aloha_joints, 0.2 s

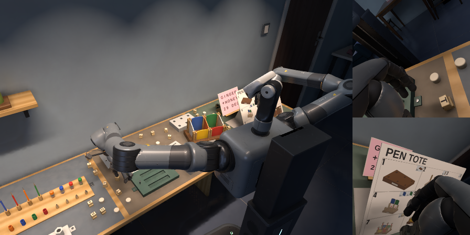R joints 58 133 -56 129 -92 59 -120, 418 -400 242, -1 0 -100, 82 -57 -1, 15, tips 17 31 124, 25 63 125, 6 62 125, -13 41 66. L joints 66 96 -84 94 128 -98 -143, 391 473 86, 0 -5 -100, 86 51 -3, 45, tips 17 -16 123, 26 -77 124, 6 -78 124, -13 -41 67. Torso joints 574. Base. Camera -445 654 1012, 71 -41 -57, -48 -88 2
[1.146, 1.674, -1.459, 1.643, 2.228, -1.706, -2.491, 0.47, 0.017, -0.016, 0.123, 0.026, -0.077, 0.124, 0.006, -0.078, 0.124, -0.013, -0.041, 0.067, 1.004, 2.322, -0.979, 2.243, -1.610, 1.029, -2.086, 0.16, 0.017, 0.031, 0.124, 0.025, 0.063, 0.125, 0.006, 0.062, 0.125, -0.013, 0.041, 0.066, 0.574, 0.000, 0.000, 0.000]

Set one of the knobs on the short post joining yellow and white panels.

[1.093, 1.688, -1.464, 1.514, 2.214, -1.712, -2.554, 0.47, 0.017, -0.016, 0.123, 0.027, -0.077, 0.124, 0.006, -0.077, 0.124, -0.013, -0.041, 0.066, 1.004, 2.322, -0.979, 2.243, -1.610, 1.029, -2.086, 0.16, 0.017, 0.031, 0.124, 0.025, 0.063, 0.125, 0.006, 0.063, 0.125, -0.013, 0.041, 0.066, 0.574, 0.000, 0.000, 0.000]
